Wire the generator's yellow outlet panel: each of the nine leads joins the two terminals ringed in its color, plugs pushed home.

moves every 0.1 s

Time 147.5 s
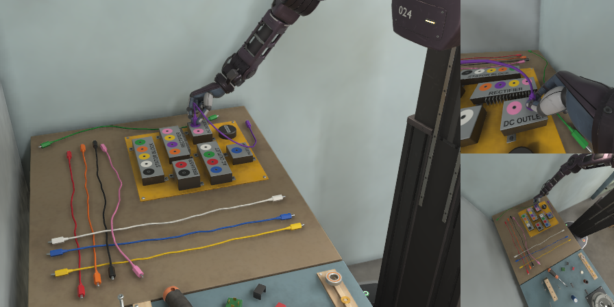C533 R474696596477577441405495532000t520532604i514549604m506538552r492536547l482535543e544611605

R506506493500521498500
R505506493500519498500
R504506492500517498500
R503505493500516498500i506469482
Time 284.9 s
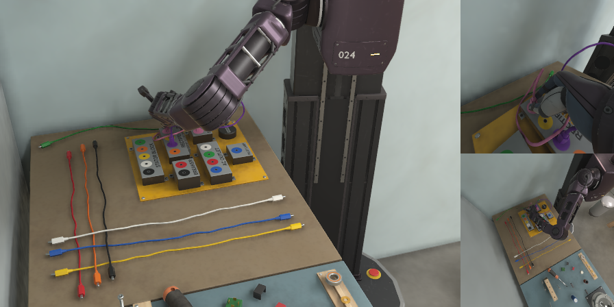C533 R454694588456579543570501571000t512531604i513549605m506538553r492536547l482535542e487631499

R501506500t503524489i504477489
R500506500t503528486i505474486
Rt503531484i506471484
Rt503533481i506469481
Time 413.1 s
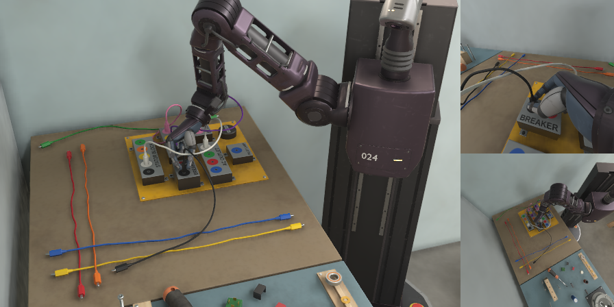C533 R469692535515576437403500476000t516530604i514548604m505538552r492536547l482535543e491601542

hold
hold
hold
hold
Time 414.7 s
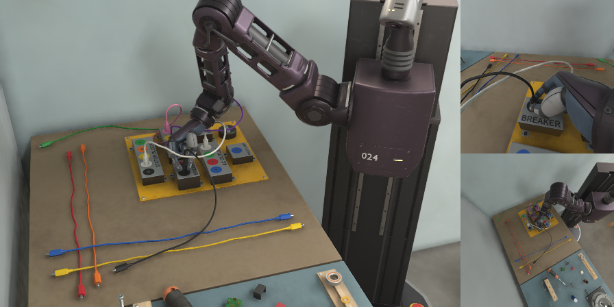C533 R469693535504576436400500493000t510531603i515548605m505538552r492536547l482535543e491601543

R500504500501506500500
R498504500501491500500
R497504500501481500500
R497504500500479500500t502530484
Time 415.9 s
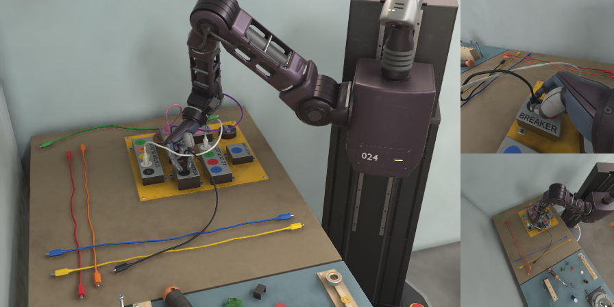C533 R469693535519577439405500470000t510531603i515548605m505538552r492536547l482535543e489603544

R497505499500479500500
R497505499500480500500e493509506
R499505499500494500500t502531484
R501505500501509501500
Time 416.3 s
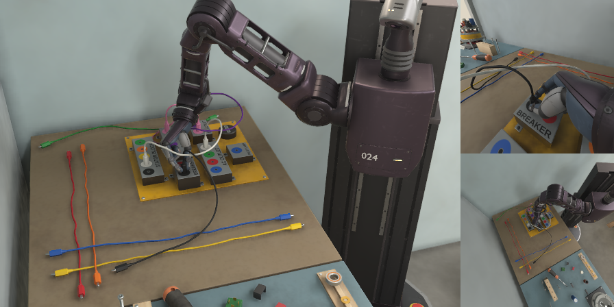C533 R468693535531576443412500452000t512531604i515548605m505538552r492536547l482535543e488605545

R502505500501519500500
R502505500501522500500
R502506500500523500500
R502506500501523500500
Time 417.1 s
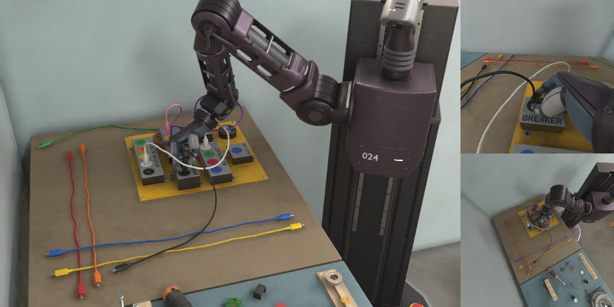C533 R469694535502577436400499497000t509533602i515549605m505538552r492536547l482535543e490602541

R497507500500481499500
R496507499500480499500
R497506499501486500500
R498506499501494500500
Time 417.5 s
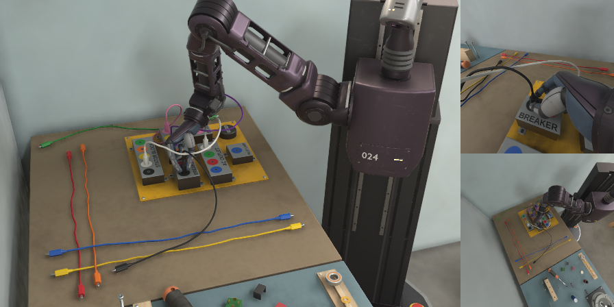C533 R469694535517577438404499473000t512532603i515549605m505538552r492536547l482535543e488604542

hold
hold
hold
R499505499501492500500
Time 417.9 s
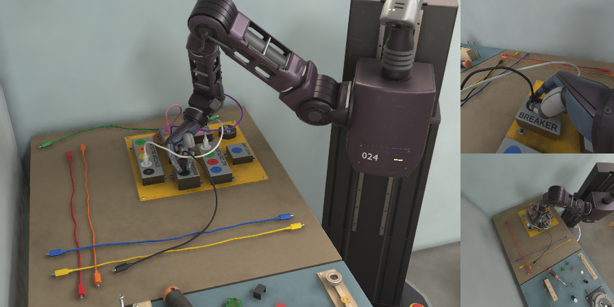C533 R469694535517576438404499472000t512532603i515549605m505538552r492536547l482535543e488604542

R498505498501484500500
R498505498501479500500
R498504498501481500500
R500504498501494500500
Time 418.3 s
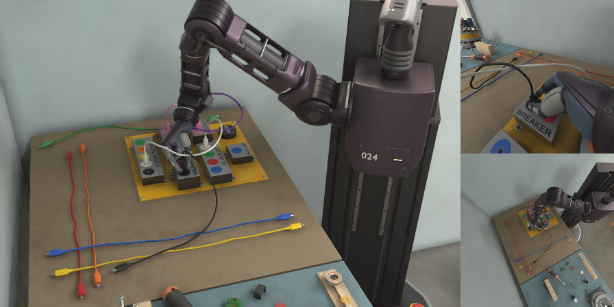C533 R468694535531577444414499450000t514531603i515549605m505538552r492536547l482535543e487606542

R501504499500509500500
R503504500500519499500
R503505500501522499500
R503505499501523499500
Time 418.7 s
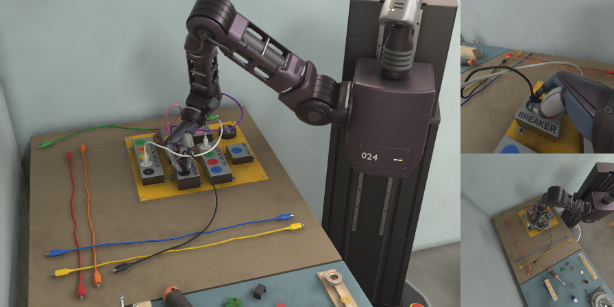C533 R469694535521576439405499467000t513531603i515549605m505538552r492536547l482535543e488604542

R503505499501523500500
R503505500501523500500
R501505500501520499500
R500505500501507499500
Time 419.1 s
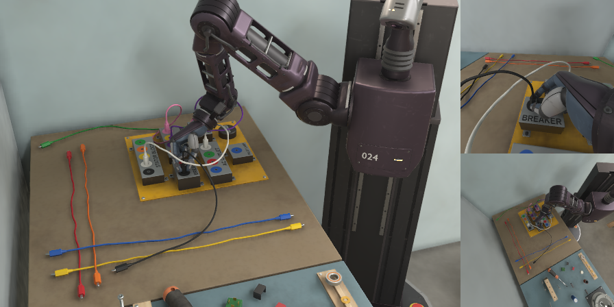C533 R469694535502576436400499495000t510532603i515549605m505538552r492536547l482535543e490602541

R499505499501491500500
R497505500501481500500
R497505499501480500500e494507508
R498505499501486499500
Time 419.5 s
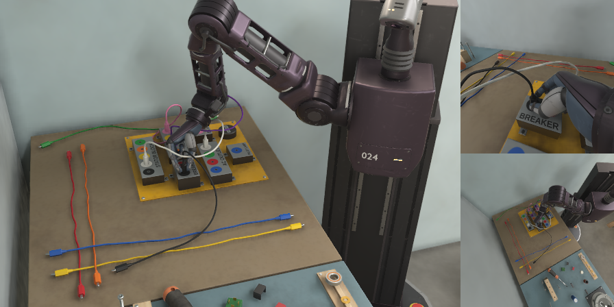C533 R469694535515577438403499476000t512532603i515549605m505538552r492536547l482535543e489603542

hold
hold
R500505499500500500500
hold
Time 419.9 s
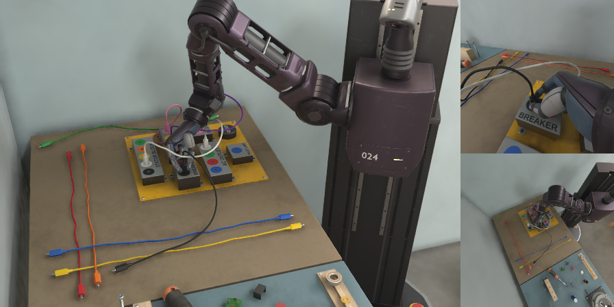C533 R469694535517576438404499472000t513532603i515549605m505538552r492536547l482535543e488604542

hold
hold
R500503499t502516494i502483493
R500502499t499500500i500499500
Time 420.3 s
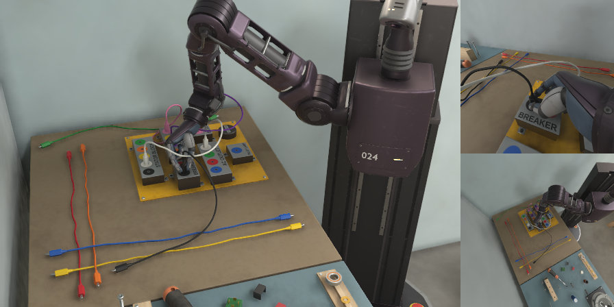C533 R469694536517577438404500473000t514531604i519549606m505538552r492536547l482535543e488604543

R500501498t499498500i498502500
R501499497t499497500i496504500
Rt499498499i499504499
R501499499
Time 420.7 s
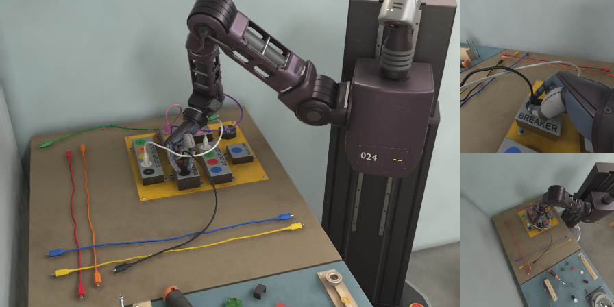C533 R469694535517577438404500473005t513527604i515552605m505538552r492536547l482535543e489603542

R501497501t500499500i500501500
R500493502
R500488504t500499500i499500500m500499503r500500501l500499502
R499484505t500498501i498500500m500498506r500499503
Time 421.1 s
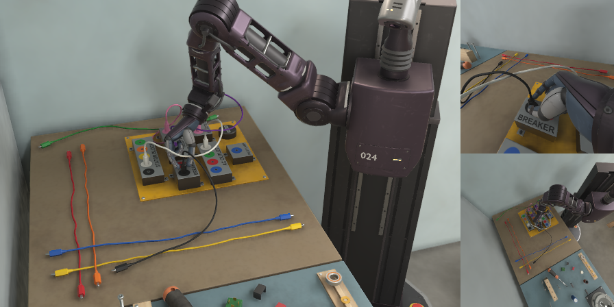C533 R468691536517577438404500473006t512526603i515554605m505537554r492536548l482535544e490602541

R499478506i498501500m500499507r500497504l501498504
R499472506m500500505r500499505l500499502
R500467504m500500502l501498503e526477499
R500465502m500500502r500500503e530475501
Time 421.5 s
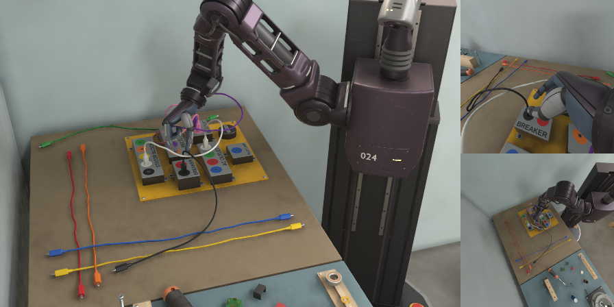C533 R468680538517577438404500473008t512524604i513555605m505536560r492534553l482533547e496596539

R501471501l501499502e524481500
R501481500m500500502r500500502
R501491499l500500501
R500497499m500501501
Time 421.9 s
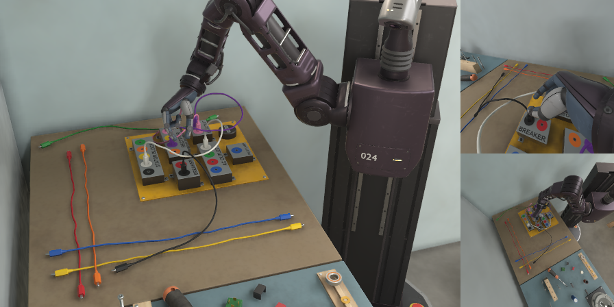C533 R468673539517577438404500473008t512524604i513555605m506536562r492534555l482532549e503590539

hold
Rl500501501
hold
R501498499
R501491499e500492501
R501482499e500483500
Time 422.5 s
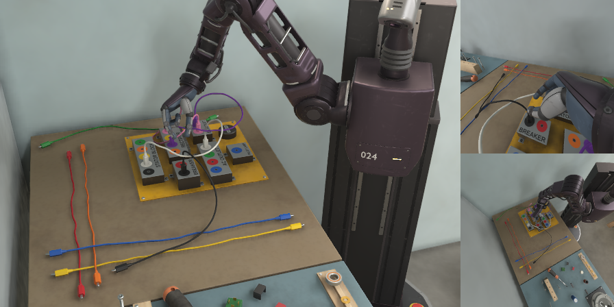C533 R468671539517577438404500473009t512524604i513555605m506537562r492534555l482533550e504589538

R501475500e501476500
R501472500e502475498
R501473500e502476499
R501476499e500478499
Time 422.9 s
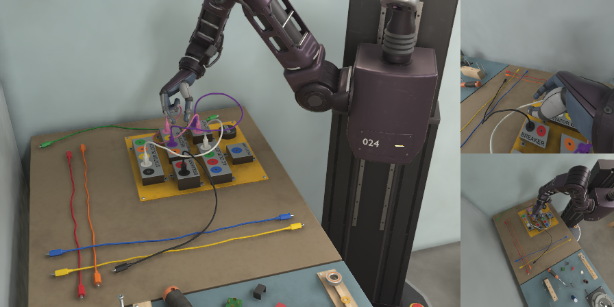C533 R468662539517577438404500473009t512524604i513555605m506537562r492534555l482533550e505580538

R501479499e498479501
R501485499e494481503
Re494489504
hold
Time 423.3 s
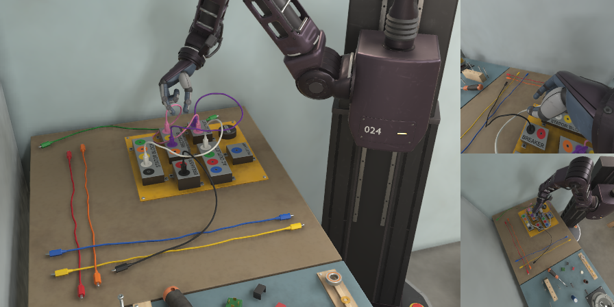C533 R468656539517577438404500473009t512524604i513555605m506537562r492534555l482533550e504573539

hold
hold
hold
hold
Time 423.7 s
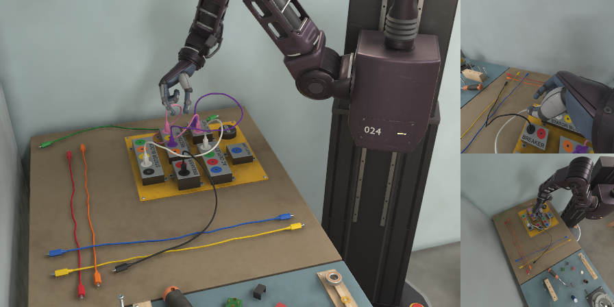C533 R468656539517577438404500473009t512524604i513555605m506537562r492534555l482533550e504573539

B495501500
B483504500
B468508500
B455511500
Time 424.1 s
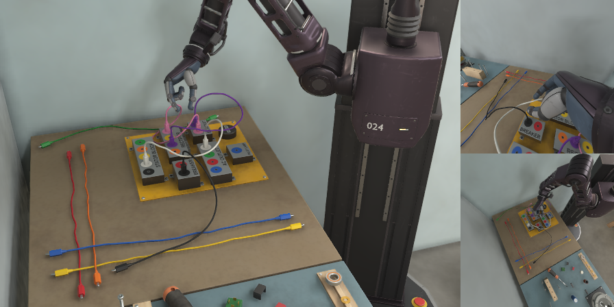C533 R472656546518577438404500473009t512524604i513555605m506537562r492534555l482533550e507573545

B448512500
B443513500
B445513500
B451512500
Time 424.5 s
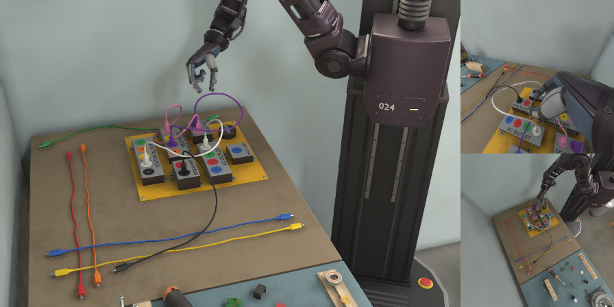C533 R483656568517576438404500473009t512524604i513555605m506537562r492534555l482533550e518573566

B463509500
B475506500
hold
hold
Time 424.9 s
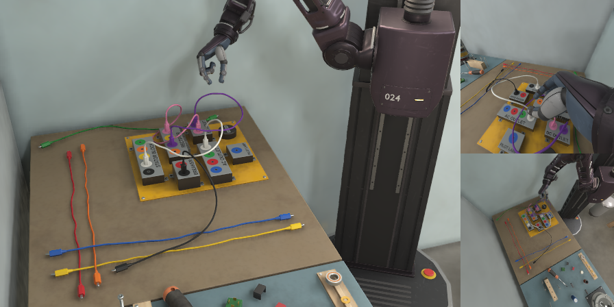C533 R488656576517576438404500473009t512524604i513555605m506537562r492534555l482533550e523573576

hold
hold
hold
hold
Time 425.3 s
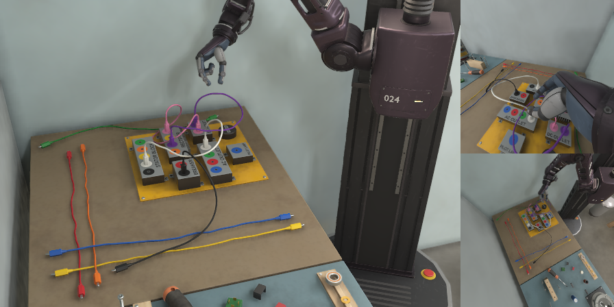C533 R487656576517577438404500473009t512524604i513555605m506537562r492534555l482533550e523573576

hold
hold
R500500496501499500500
R498500492503497501500
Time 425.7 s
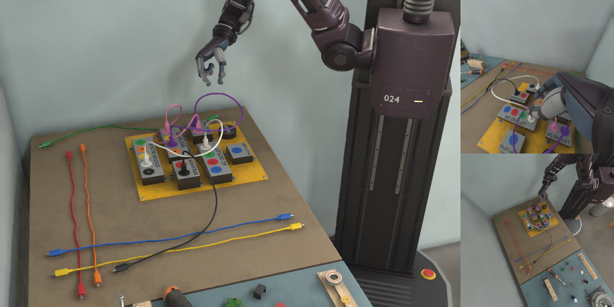C533 R487656575518577439404500472009t512524604i513555605m506537562r492534555l482533550e523573575

R495501484506493502500
R492501477508490503500
R490502471510488504500
R488502467512486506500
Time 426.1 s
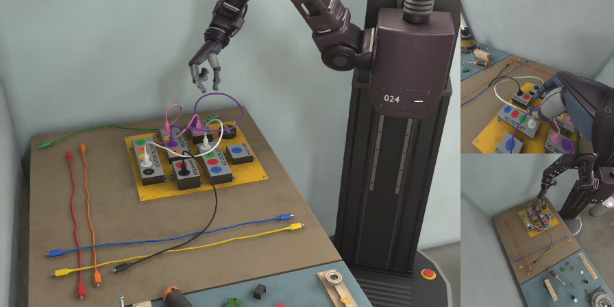C533 R484657567522584451409500459009t512524604i513555605m506537562r492534555l482533550e524573568

R488502465512485507500
R488503465512485507500
R488503465511486507500
R488503466511486508500
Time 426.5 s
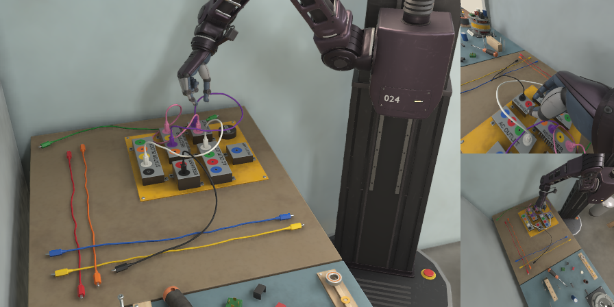C533 R479659554522593469419500442009t512524604i513555605m506537562r492534555l482533550e527576555

R489502466510485509500e507507476
R489502465510485509500e507508477
R489502465509485510500
R489503466509486510500
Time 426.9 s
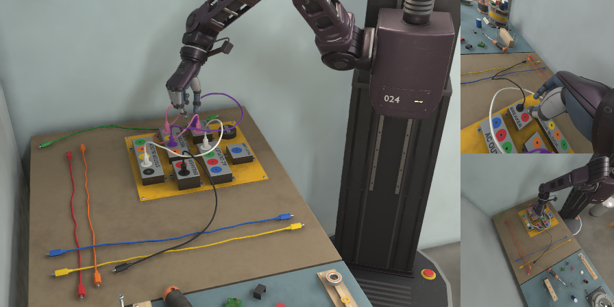C533 R474660541515598486432500426009t512524604i513555605m506537562r492534555l482533550e530579545

R489503467508485511500
R490503467507485511500
R490503467507485512500
R490503466506485512500
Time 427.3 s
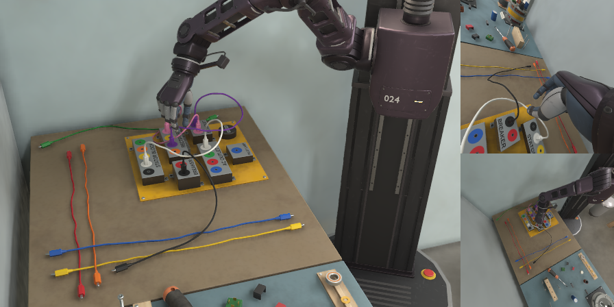C533 R469661528502600498448500414009t512524604i513555605m506537562r492534555l482533550e532583536

R490504466506485513500e503511485
R490504467505486513500
R489503467505486513500
R490503467504485513500
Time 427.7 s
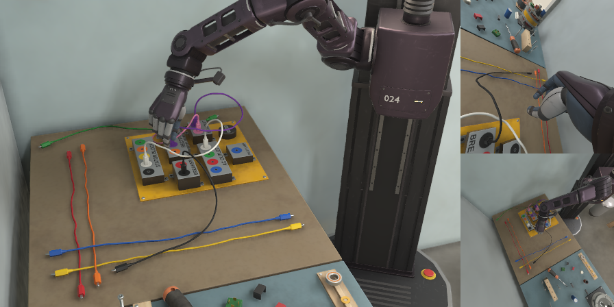C533 R464663517487599504464499407009t512524604i513555605m506537562r492534555l482533550e534588530

R490504468503485513500
R490504469503485514500
R490503468502485514500e497513491
R490503468501485514500e496512493
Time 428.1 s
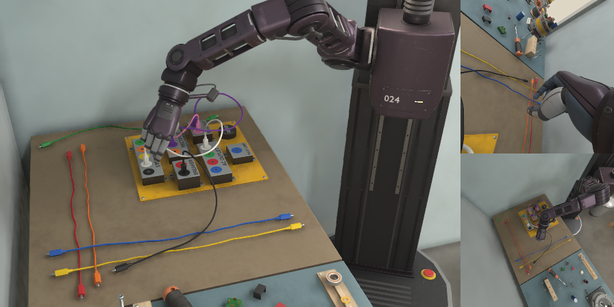C533 R459665503467594503486499401009t512524604i513555605m506537562r492534555l482533550e534593525

R490504468500485514500
R490504469500485514500
R489504469499485514500
R489504469499485514500
